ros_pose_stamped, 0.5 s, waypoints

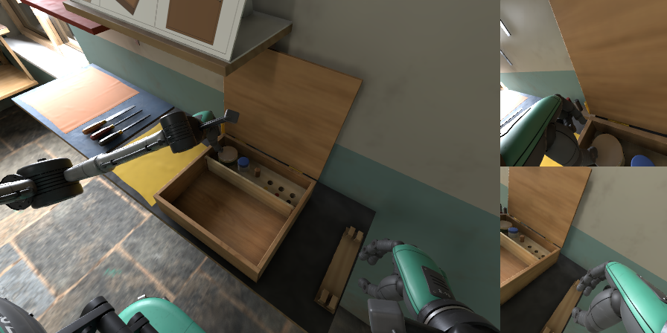R 472 -334 154, 9 28 -96, 97 17 15, 26, tips 15 26 124, 24 67 126, 7 67 125, -10 40 66, -21 39 59. L 604 105 96, 34 -11 -94, -69 -71 -16, 27, tips 15 -17 125, 15 -73 126, 7 -44 74, -10 -40 66, -21 -39 59. Base. Camera 262 -227 566, 52 34 -78, 57 -82 3
right_pose: {position: {x: 0.4718, y: -0.3344, z: 0.1536}, orientation: {x: -0.628, y: -0.764, z: -0.139, w: 0.052}}
right_gripper: {position: 0.0261}
right_thumb: {thumb_x: 0.0148, thumb_y: 0.0262, thumb_z: 0.1241}
right_index: {index_x: 0.0237, index_y: 0.0672, index_z: 0.1256}
right_middle: {middle_x: 0.0065, middle_y: 0.0673, middle_z: 0.1254}
right_ring: {ring_x: -0.0096, ring_y: 0.0399, ring_z: 0.0661}
right_little: {little_x: -0.0211, little_y: 0.0394, little_z: 0.0594}
left_pose: {position: {x: 0.6039, y: 0.1051, z: 0.0955}, orientation: {x: -0.907, y: 0.380, z: -0.180, w: 0.012}}
left_gripper: {position: 0.0268}
left_thumb: {thumb_x: 0.0148, thumb_y: -0.0167, thumb_z: 0.1246}
left_index: {index_x: 0.0148, index_y: -0.0734, index_z: 0.1255}
left_middle: {middle_x: 0.0066, middle_y: -0.0438, middle_z: 0.0745}
left_ring: {ring_x: -0.0099, ring_y: -0.0400, ring_z: 0.0659}
left_little: {little_x: -0.0212, little_y: -0.0390, little_z: 0.0594}
base: {forward: 0.0000, left: 0.0000, turn_left: 0.000}

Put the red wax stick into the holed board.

right_pose: {position: {x: 0.4718, y: -0.3342, z: 0.1537}, orientation: {x: -0.628, y: -0.764, z: -0.139, w: 0.052}}
right_gripper: {position: 0.0263}
right_thumb: {thumb_x: 0.0146, thumb_y: 0.0258, thumb_z: 0.1245}
right_index: {index_x: 0.0236, index_y: 0.0674, index_z: 0.1256}
right_middle: {middle_x: 0.0066, middle_y: 0.0672, middle_z: 0.1254}
right_ring: {ring_x: -0.0097, ring_y: 0.0398, ring_z: 0.0661}
right_little: {little_x: -0.0208, little_y: 0.0395, little_z: 0.0594}
left_pose: {position: {x: 0.6506, y: 0.2121, z: 0.0980}, orientation: {x: -0.943, y: 0.231, z: -0.238, w: -0.016}}
left_gripper: {position: 0.0085}
left_thumb: {thumb_x: 0.0153, thumb_y: -0.0285, thumb_z: 0.1236}
left_index: {index_x: 0.0159, index_y: -0.0610, index_z: 0.1241}
left_middle: {middle_x: 0.0066, middle_y: -0.0438, middle_z: 0.0725}
left_ring: {ring_x: -0.0099, ring_y: -0.0401, ring_z: 0.0651}
left_little: {little_x: -0.0210, little_y: -0.0390, little_z: 0.0585}
base: {forward: -0.0001, left: -0.0001, turn_left: 0.000}
